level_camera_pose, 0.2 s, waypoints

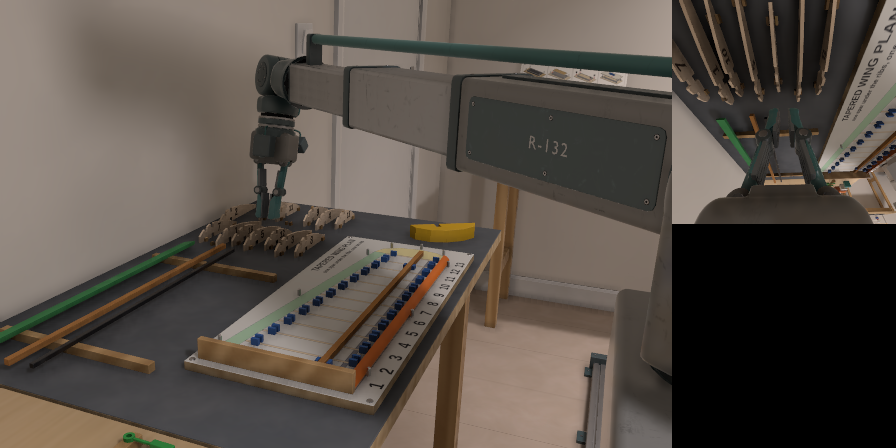R -112 320 1128, -8 98 -21, 92 0 -40, 10. Camera 397, 1 29 96, 100 -2 0
R472580532492598479592500460010

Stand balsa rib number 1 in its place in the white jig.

R460581545493598483592500460010
